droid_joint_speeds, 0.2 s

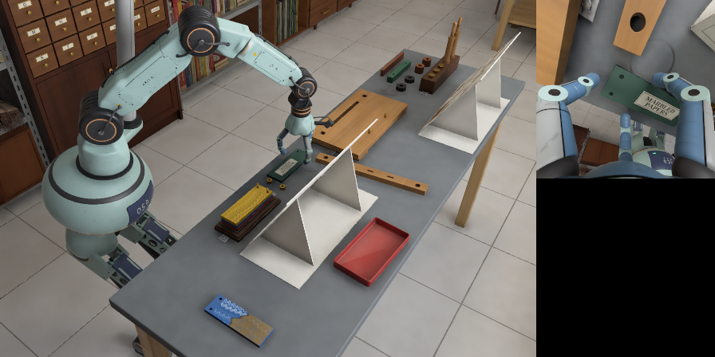R joints -32 37 86 -8 49 143, 455 304 26, 0 0 -100, -28 -96 0, 83, tips 0 -49 147, 43 25 147, -43 24 146. Torso joints 195. Base. Camera 812 -952 1004, -27 72 -64, 94 34 -1

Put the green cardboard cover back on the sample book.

[0.00, 0.03, 0.01, 0.00, -0.04, 0.00, 0.41, 0.000, 0.000, 0.000, 0.000, 0.000, 0.000, 0.000, 0.000, 0.000, 0.000, 0.000, 0.000, 0.00]
